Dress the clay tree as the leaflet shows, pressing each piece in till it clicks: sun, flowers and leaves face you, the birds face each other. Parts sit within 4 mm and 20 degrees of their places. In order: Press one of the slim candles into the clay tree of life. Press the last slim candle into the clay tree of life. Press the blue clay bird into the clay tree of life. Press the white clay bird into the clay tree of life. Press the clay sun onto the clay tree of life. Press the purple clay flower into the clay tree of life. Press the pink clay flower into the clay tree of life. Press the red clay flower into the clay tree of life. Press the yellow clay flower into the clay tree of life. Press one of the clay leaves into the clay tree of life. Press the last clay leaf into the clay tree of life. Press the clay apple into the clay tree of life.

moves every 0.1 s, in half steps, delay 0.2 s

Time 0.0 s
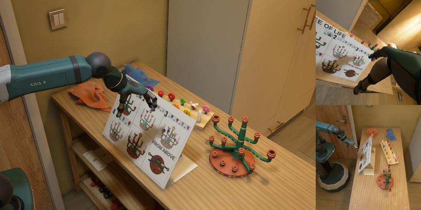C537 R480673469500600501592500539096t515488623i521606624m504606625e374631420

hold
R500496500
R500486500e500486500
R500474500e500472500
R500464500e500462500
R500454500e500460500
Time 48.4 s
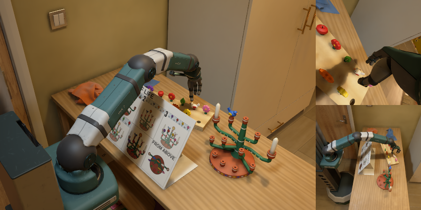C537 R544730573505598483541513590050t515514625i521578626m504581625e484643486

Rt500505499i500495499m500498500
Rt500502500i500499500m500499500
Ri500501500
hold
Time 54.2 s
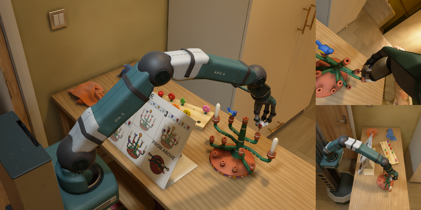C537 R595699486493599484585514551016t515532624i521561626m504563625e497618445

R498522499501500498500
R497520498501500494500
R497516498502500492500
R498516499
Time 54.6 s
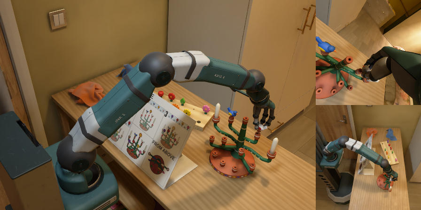C537 R595704486496599485585511551016t514532624i521561625m504563625e497619445

R500518500
R500514500
R500512500
R501512498
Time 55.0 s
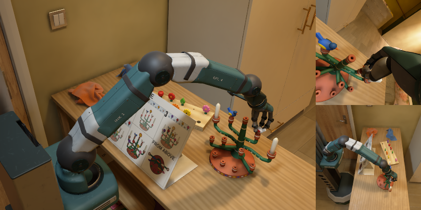C537 R595706486497599486585510551016t514531624i521560625m504563625e497618445

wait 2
R500502500
R500494500
R500494500
R501494498
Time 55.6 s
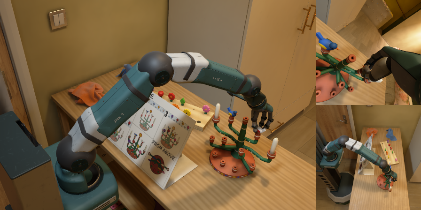C537 R595706486497599486585510551016t514531624i521560625m504563624e497618445

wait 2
R500494500t501510497i500492498m501497499
R500490500t500503499i500497499m500499499
R500480500t500499500i500501500m500501500
R499468502t500497500i499503500m500503500
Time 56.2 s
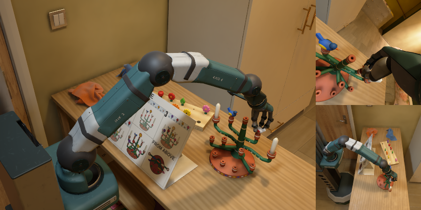C537 R595705486497599485585510551016t515531624i521561626m504563625e497618445

R489458507500498500500t500494500i500506500m500506500
R475450518499494502500t500486500i500516500m500514501
R453450535499490502500i500513500m500510501
R435456549499488502500
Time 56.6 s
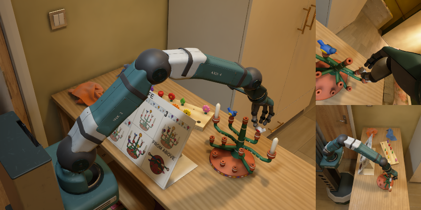C537 R592696488497599485584510553030t515524624i521568626m504570625e493615445

R423470556499486502500m500502500
R420480559499484502500
R419488560498484503500
R419494563498484503500
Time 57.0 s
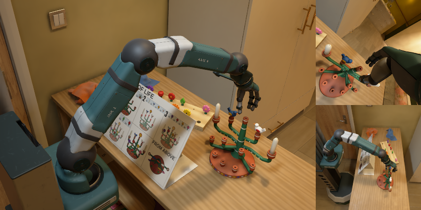C537 R577689499498599484578511561045t515517624i521577626m504577625e483608446

R418500565498482503500
R417506564498482503500
R418510562498482503500
R419516563498482503500
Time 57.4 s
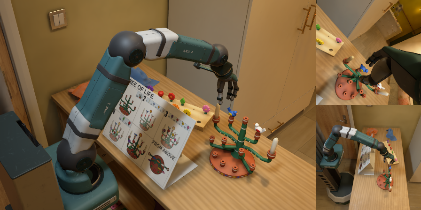C537 R560689512498599483569513571046t515517624i521577626m504577625e476605449

R419520563498482503500
R420524561499482502500
R420528559499482502500
R421534560499482502500
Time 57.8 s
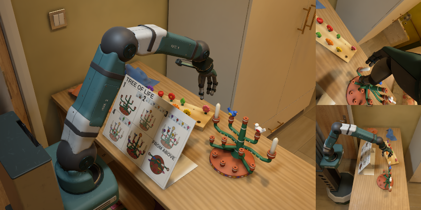C537 R541694526500598481557516581046t515516624i521577626m504577625e471604453

R421542560498482503500
R425548557498482503500
R430554553499484502500
R435558549499484502500
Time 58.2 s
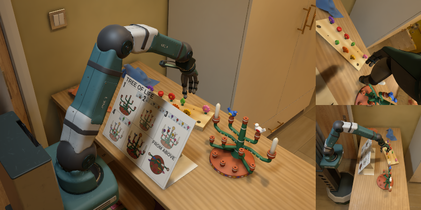C537 R526703538501598479545518587046t515516624i521577626m504577625e468605459

R444556541499488502500
R457552532500490500500
R468542522
R477532514500496500500
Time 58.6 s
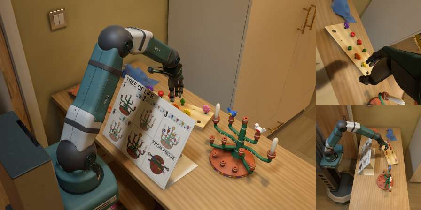C537 R516715546502598479537519591046t515516624i521577626m504577625e468610467

R488518509
hold
hold
hold
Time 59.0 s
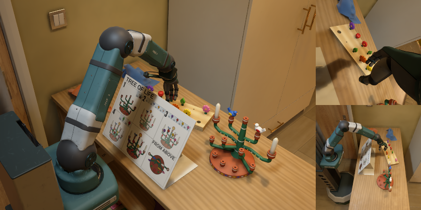C537 R514718548502598479536519591046t515516624i521577626m504577625e468611469

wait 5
Rt504501500i500503500
Rt526513499i501518499m500510502
Rt548536488i503542490m500533501
Rt548556471i505553480m500556491
Rt523565457i504541478m501557480
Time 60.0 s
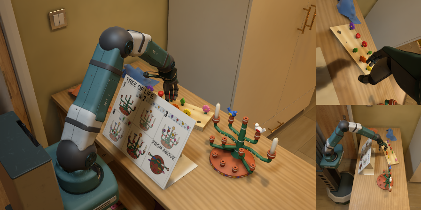C537 R514718548502598479536519591050t542529623i522597624m504591628e468611469

Rt493556459
Rt484533476i501508493
Rt493511492i501504496m500507493
Rt496498504i501496504m500484511
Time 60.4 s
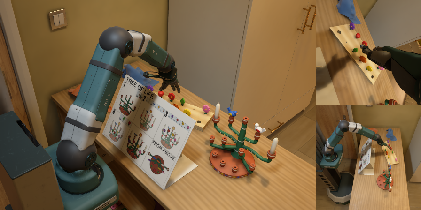C537 R514718548502598479536519591028t562600576i526639602m505647609e468611469

Rt493489513i502487511m500428516
Rt484483517i503478515m501396481
Rt477482514m501419444
Rt482490506i501490505m501465447
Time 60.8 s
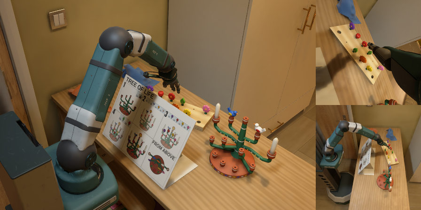C537 R514718548502598479536519591003t554595585i527628612m504598626e468611469

Rt490493502
Rt497497499i500499500m500500493
Rt499496501i500499500m500501495
R500512500t499497501i501502499m500501496
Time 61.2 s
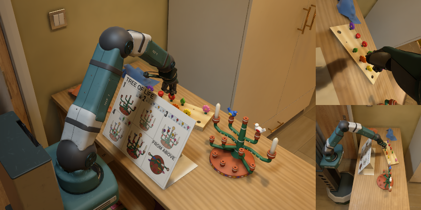C537 R514718548502598479536519591000t534581594i528609623m505539568e468611469

R499538502i501503498
R498560503
R499564502
R500558500
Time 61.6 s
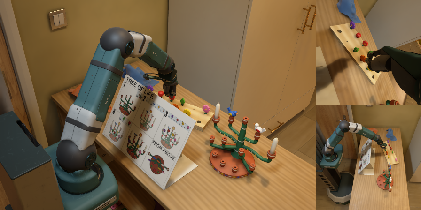C537 R513724548502598479536519591000t533578595i529607624m505540564e469614472

R500548500
R500534504
R500518512501498498500
R501506517
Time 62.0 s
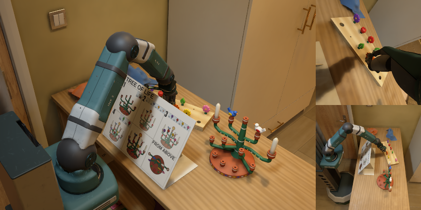C537 R513735548502598479536519591000t533578595i529606624m505540564e472619476

R505500519
R509498520500500500500
R513500517
R515500514500502500500
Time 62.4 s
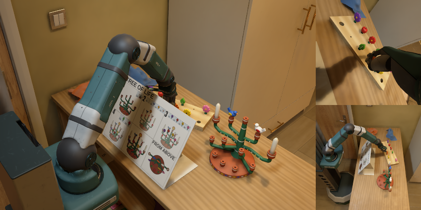C537 R514737553502598479535519592000t533578595i529606624m505540564e473622478

R518500509
R518498504500502500500
R521498501500504500500
R519500495
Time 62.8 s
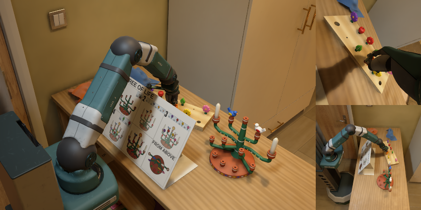C537 R518737555502598479536519591000t533578595i529606624m505540564e474624480

R519500493501504498500i500503498
R516500489i500504498
R515500483500504500500i499504498
R513500480i499504497
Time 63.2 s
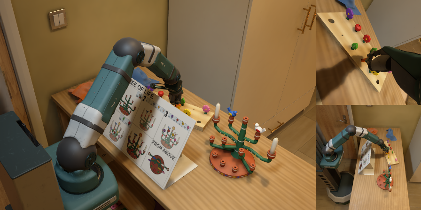C537 R521737554502598479538519590000t533578595i530607624m505540564e476624479

R507500476500504500500i498504497
R503496480i498504496
R504486490
R503474499i499503496
